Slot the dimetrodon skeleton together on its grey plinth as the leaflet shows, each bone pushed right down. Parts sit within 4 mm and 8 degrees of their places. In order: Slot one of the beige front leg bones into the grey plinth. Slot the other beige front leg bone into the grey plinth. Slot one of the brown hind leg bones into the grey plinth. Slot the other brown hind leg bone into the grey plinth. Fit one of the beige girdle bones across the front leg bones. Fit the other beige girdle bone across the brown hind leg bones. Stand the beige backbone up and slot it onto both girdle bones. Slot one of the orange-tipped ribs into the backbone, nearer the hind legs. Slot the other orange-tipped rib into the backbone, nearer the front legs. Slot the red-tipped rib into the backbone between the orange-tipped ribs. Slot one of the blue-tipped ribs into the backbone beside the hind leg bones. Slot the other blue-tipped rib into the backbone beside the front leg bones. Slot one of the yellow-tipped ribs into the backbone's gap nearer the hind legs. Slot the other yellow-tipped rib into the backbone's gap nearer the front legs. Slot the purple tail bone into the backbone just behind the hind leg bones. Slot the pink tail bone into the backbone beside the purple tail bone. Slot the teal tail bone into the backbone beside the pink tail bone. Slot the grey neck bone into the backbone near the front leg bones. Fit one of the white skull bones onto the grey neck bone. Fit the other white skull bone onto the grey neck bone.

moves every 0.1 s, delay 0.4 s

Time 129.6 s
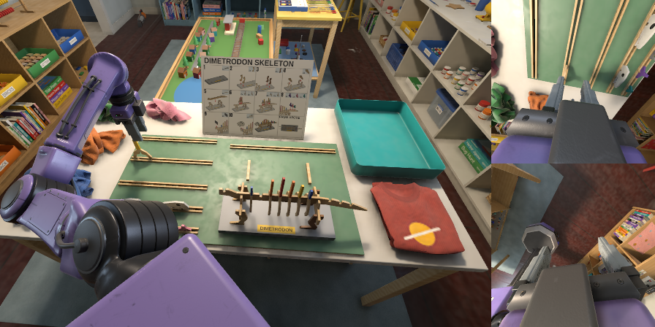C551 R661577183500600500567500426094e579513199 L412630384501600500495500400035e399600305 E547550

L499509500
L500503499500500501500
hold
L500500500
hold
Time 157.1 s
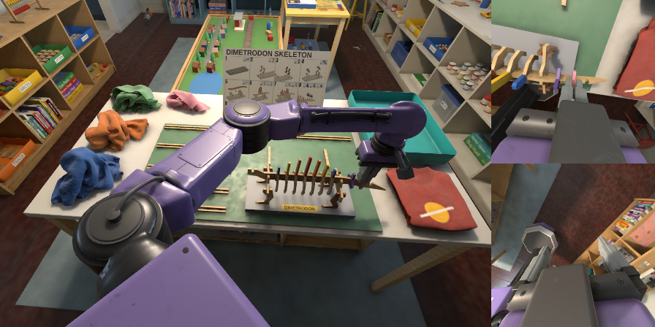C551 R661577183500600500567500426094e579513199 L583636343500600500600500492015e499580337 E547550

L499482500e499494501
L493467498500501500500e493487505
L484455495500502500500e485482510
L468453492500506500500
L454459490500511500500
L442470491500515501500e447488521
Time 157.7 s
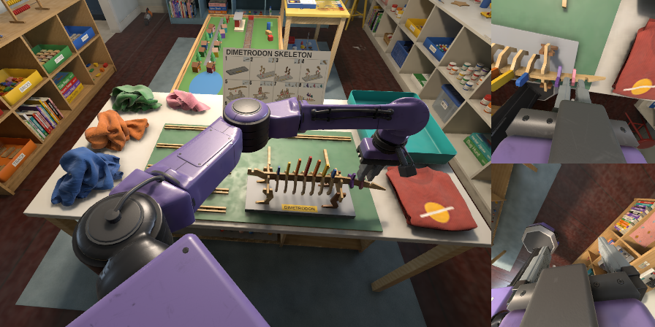C551 R661577183500600500567500426094e579513199 L583632343500600500600500492015e499579337 E547550

L436479492499518501500e443493518
L433488495499520501500e437500515
L431493497499520501500e436503510
L431498498499520502500
L430501499499520502500
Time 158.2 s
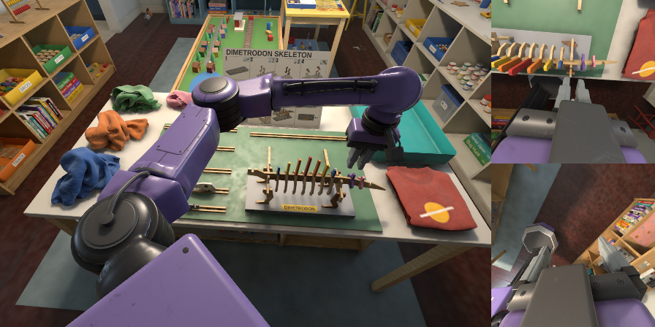C551 R661577183500600500567500426094e579513199 L566615340501600501598499478015e485572344 E547550

L431503501499520502500
L431505502500520502500
L431508503500521501500
L431510503499521501500
L431511503499520501500
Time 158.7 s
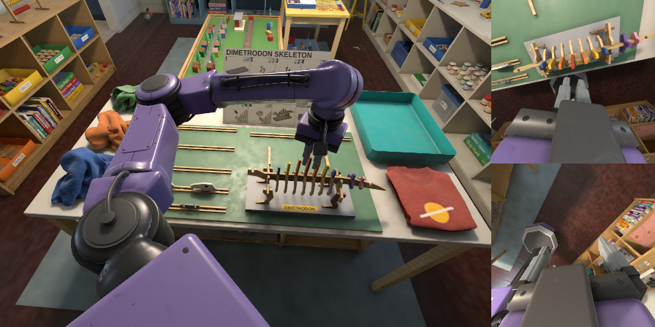C551 R661577183500600500567500426094e579513199 L537613340501600501587499450015e457572348 E547550

L432512503500520502500
L432514503500520502500
L433516503500520501520
L433517503499520501500e447493442
L433518503500520501500e453495438
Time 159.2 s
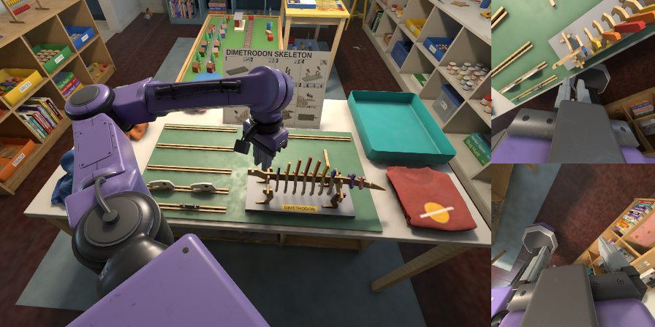C551 R661577183500600500567500426094e579513199 L507617341501600500568499426015e426573340 E547550

L433519503500520501500
L434521502500520501500
L435523501500520501500
L436525501500520501500
L437527499500520501500
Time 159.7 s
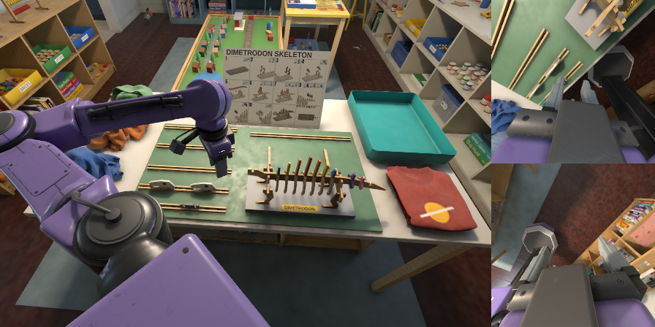C551 R661577183500600500567500426094e579513199 L478624343501600500542500409035e400571317 E547550

L439529498500520501500
L440533496500519501500
L443536494499516501500e499501457
L447540493499512500500e499463471
L451542492500508501500e501440489
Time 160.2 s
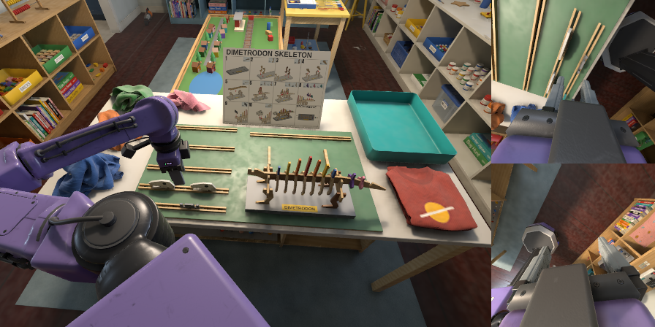C551 R661577183500600500567500426094e579513199 L452633344501600501516500401035e389576289 E547550

L461543493e503448504
L473542494e503467513
L485535497e502484517
L493526498501500500500e501491514
L498514500e501496510
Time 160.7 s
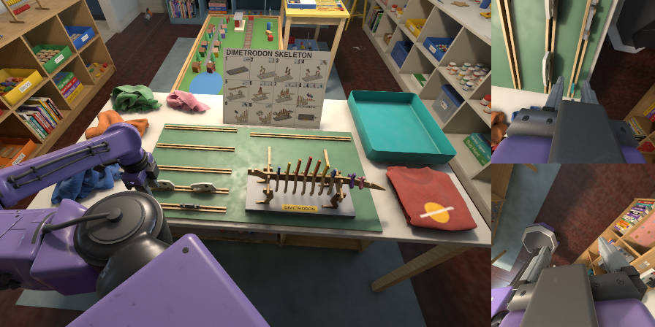C551 R661577183500600500567500426094e579513199 L426651341500600499493499400035e388570272 E547550

L500506499
hold
hold
L500500500
L500500500500500500465
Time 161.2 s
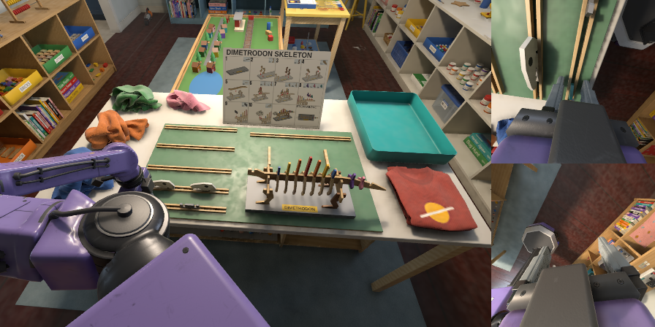C551 R661577183500600500567500426094e579513199 L421664340500600500492500400035e389561278 E547550

hold
hold
hold
L500499500
L500493500e502491501
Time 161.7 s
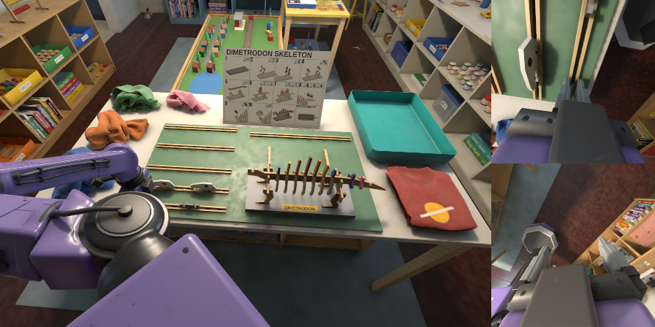C551 R661577183500600500567500426094e579513199 L421664340500600501492501400005e389561278 E547550

L501484501e504482502
L510471503500499500500e506477503
L523462506500498500500e505479503
L537458507500495500500
L547459507500491500500
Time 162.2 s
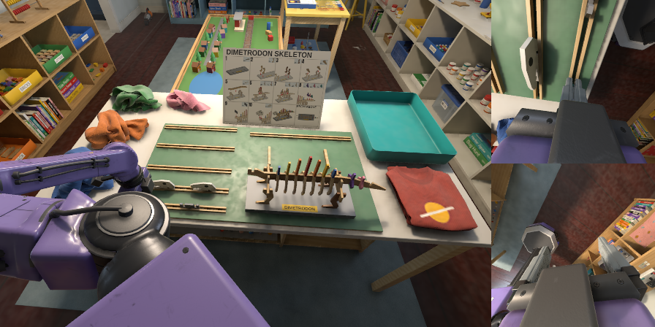C551 R661577183500600500567500426094e579513199 L421662340500600501492500400005e389560278 E547550

L555462506499486500500e504493522
L559465504499482499500e505496528
L561468502500481499500
L563471500500480499500
L564474498500480500500
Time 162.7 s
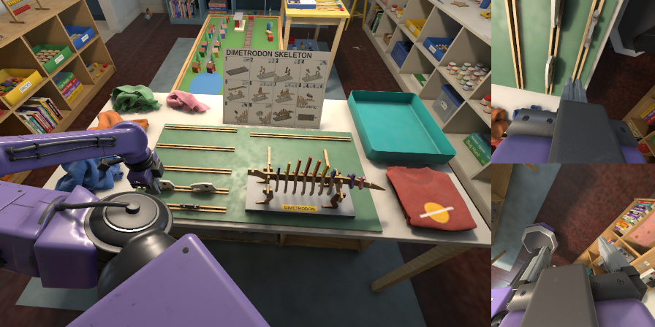C551 R661577183500600500567500426094e579513199 L434646343499600501500501400005e391552281 E547550

L565475497500479499500
L565477496500480499500
L566479496500480499500e522520558
L566481495499480499500e527537563
L567482495500479499500e534552565
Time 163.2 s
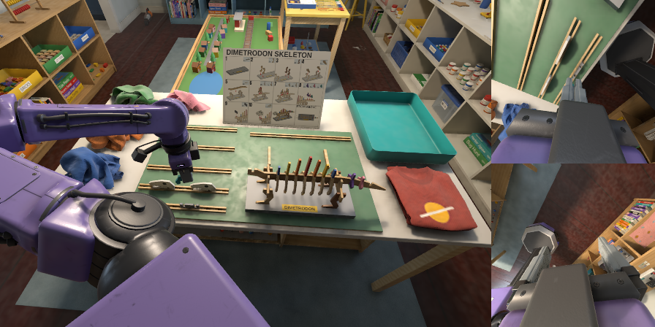C551 R661577183500600500567500426094e579513199 L461632343499600501529501404005e395549296 E547550

L567484495500479499500e545560564
L568485495500479499500e558561560
Re500500500 L569487495500480500500e567549552
L569488495501480500500
L569490496502480500500
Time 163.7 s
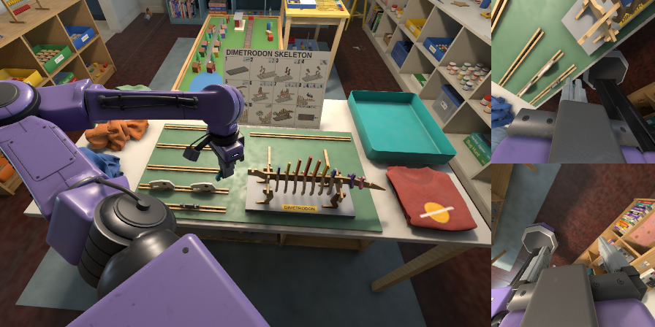C551 R661577183500600500567500426094e579513199 L489624340499600500557500418005e405560322 E547550

L569492496501480500500
L569494497501480499500
L568496499501480499500e571505510
L568498501501480499500
L568501502500479499500
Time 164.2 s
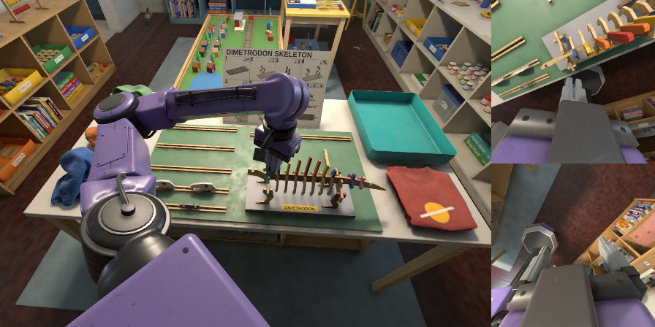C551 R661577183500600500567500426094e579513199 L519618338499600500579501439005e434580343 E547550

L569503504500479499500e563498494
L568506507501480499500e563502488
L567510510501481499500e562504483
L566513513501483498500e561505478
L564518517501487498500e559504473
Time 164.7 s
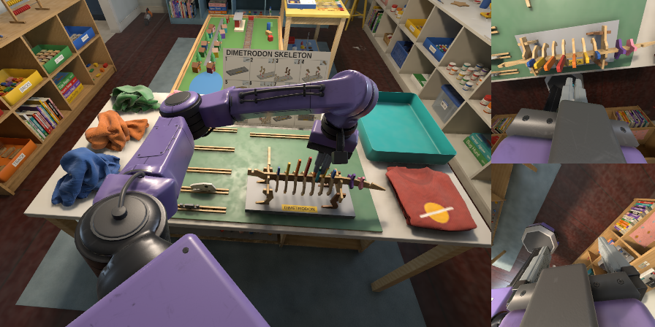C551 R661577183500600500567500426094e579513199 L549617338499600500594501465005e466582348 E547550

L561522519501492498500e557505467
L550529519501496498500
L537534517
L521532513
L509525508
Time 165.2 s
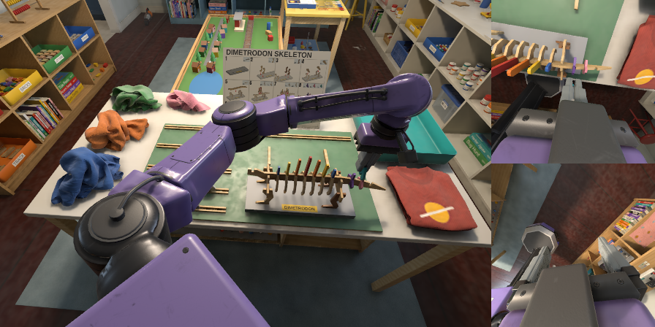C551 R661577183500600500567500426094e579513199 L578622343498600499599501490005e494582340 E547550

L502515504
hold
hold
hold
hold
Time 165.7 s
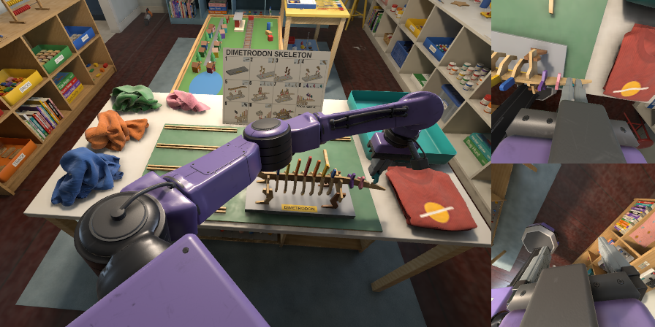C551 R661577183500600500567500426094e579513199 L591633347500600500600500492005e510584328 E547550

L499503501500499501500
L499506501
L499510501
L500513500
L500514500
L500514500
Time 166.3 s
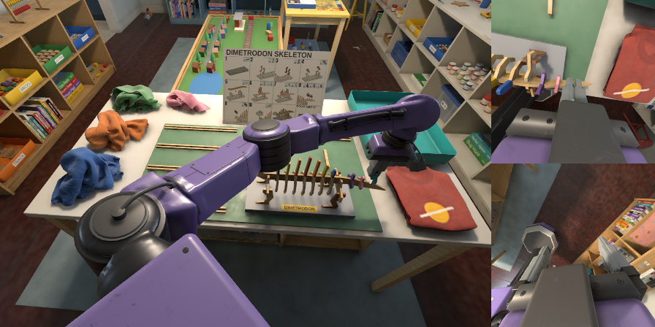C551 R661577183500600500567500426094e579513199 L591635348500600500600500492005e510585328 E547550

L500511500e500508498
L500508500
hold
hold
hold
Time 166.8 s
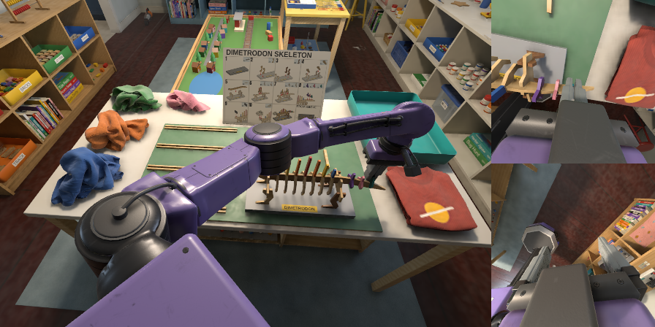C551 R661577183500600500567500426094e579513199 L591640348499600500600501493005e510586327 E547550

hold
L500500500500500500510
hold
hold
hold
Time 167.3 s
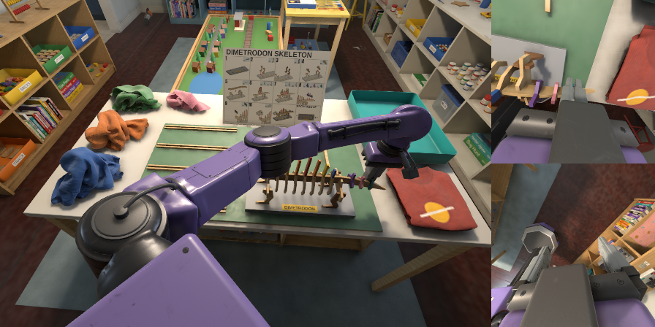C551 R661577183500600500567500426094e579513199 L591642348499600500600501493005e510588327 E547550

L500497500
L500490500
L498480501
L493465505
L484455510500502500500e485485516
L469454517500507500500e473488525
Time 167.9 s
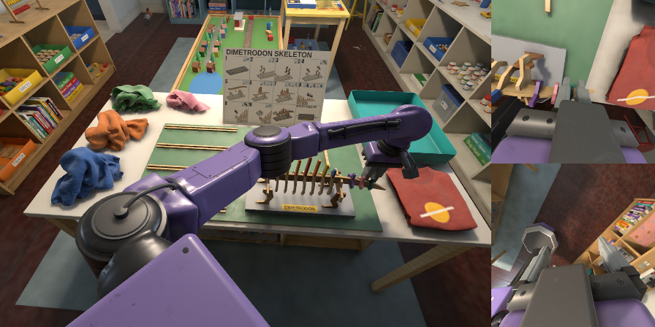C551 R661577183500600500567500426094e579513199 L591642348499600500600501493015e510588327 E547550

L455461521499512500500e459493531
L444472523499517500500e448498533
L438481520499521501500e442504529
L434489516500523501500e439507525
L433493511500523501500e436506520
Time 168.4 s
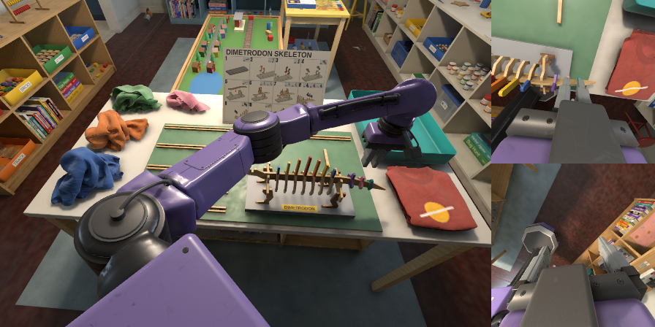C551 R661577183500600500567500426094e579513199 L584626352500600501599500488015e505583333 E547550

L432497507499523501500e434505515
L431500504499523502500e435503510
L430503501499523502500e434504504
L431505498499523501500e433500499
L431507495499523501500e431493494
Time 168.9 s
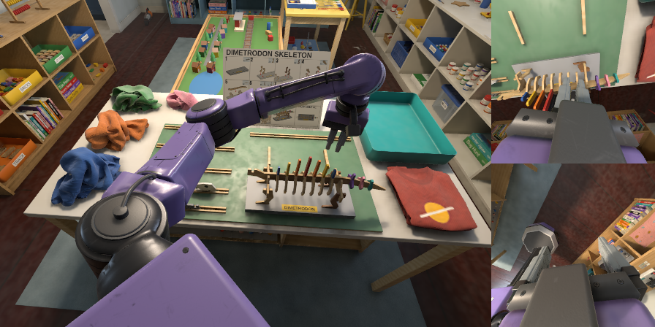C551 R661577183500600500567500426094e579513199 L558619359501600501591500458015e480584345 E547550

L432509492499524501500e429490488
L432511489500524501500
L433513488500523501520
L434516486499523501500
L435518484499523501500
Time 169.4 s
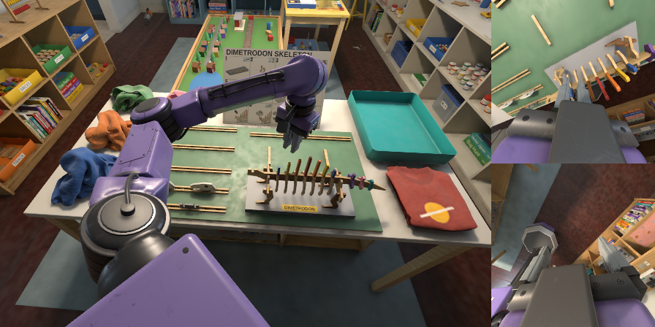C551 R661577183500600500567500426094e579513199 L528620359501600501571500430015e450585347 E547550

L437521482499523501500
L438523480500524501500
L440526478499524501500
L442529477499523501500
L446533477499522500500
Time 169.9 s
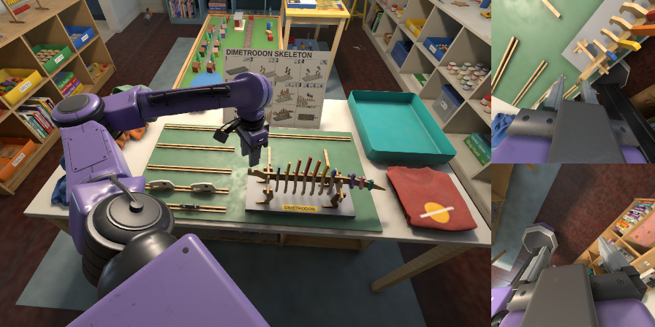C551 R661577183500600500567500426094e579513199 L499627354501600501542500409035e420576336 E547550

L449538477500521500500
L454543477500518500500
L461546479500514501500
L472547484
L482543489500504500500
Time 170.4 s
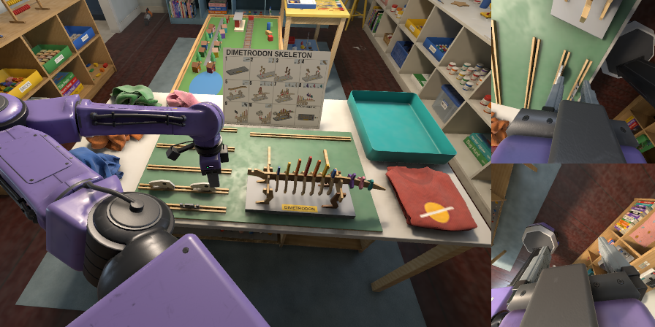C551 R661577183500600500567500426094e579513199 L474640345500600500509500400035e401561316 E547550

L491534495
L497522498
L499511500
L500504500
hold
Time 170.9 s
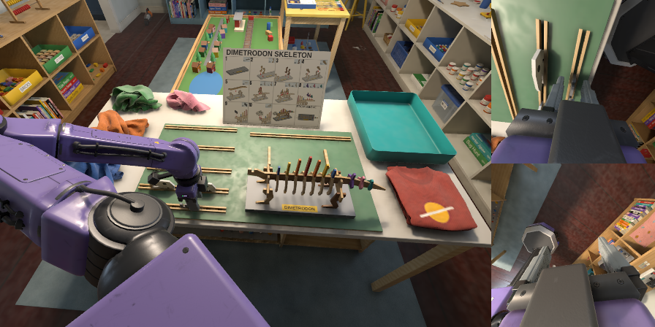C551 R661577183500600500567500426094e579513199 L460659337500600500493500400035e396559307 E547550

hold
L500500500500500500465
hold
hold
hold
hold
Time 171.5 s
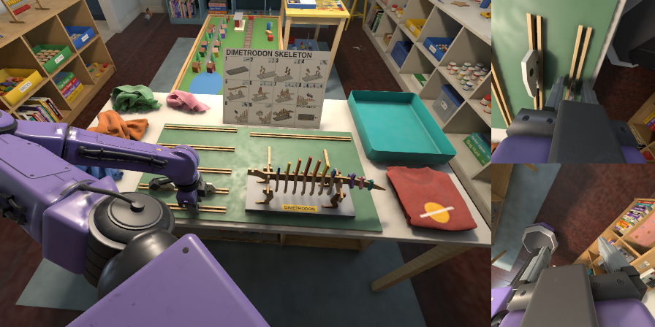C551 R661577183500600500567500426094e579513199 L460664337500600501492501400035e397560309 E547550

L500494500
L500486500
L502474502500496500500e497489489
L504464506500491500500
L506460509500485500500
L508462510499481500500
